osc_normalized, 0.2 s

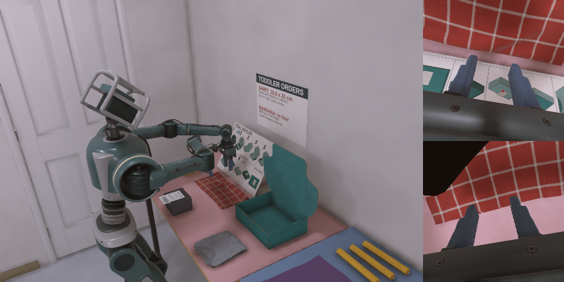R 490 136 131, 32 0 -95, -1 -100 0, 44. L 608 141 130, -2 0 -100, 0 100 0, 44. Base. Camera -164 -1391 1055, 37 83 -41, 90 -44 -8

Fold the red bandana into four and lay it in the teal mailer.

[0.001, 0.001, -0.101, 0.000, 0.000, 0.000, 0.20, 0.001, 0.000, -0.104, 0.000, 0.000, 0.000, 0.19, 0.000, 0.000, 0.000]
